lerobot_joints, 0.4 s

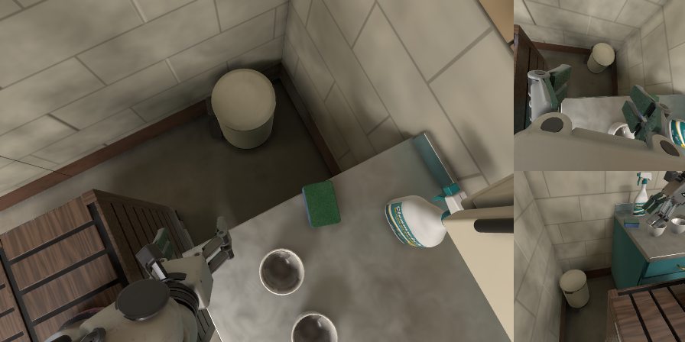R joints -9 -12 140 48 39 77, 572 36 1029, 27 51 -81, 95 -27 14, 95. Camera 681 -1 1664, 6 14 -99, 89 -45 -1
{"j1.pos": -8.7, "j2.pos": -11.7, "j3.pos": 140.3, "j4.pos": 48.0, "j5.pos": 38.9, "j6.pos": 77.1, "grip.pos": 85}

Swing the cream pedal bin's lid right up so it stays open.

{"j1.pos": -30.4, "j2.pos": -5.2, "j3.pos": 144.3, "j4.pos": 47.2, "j5.pos": 10.1, "j6.pos": 96.1, "grip.pos": 58}
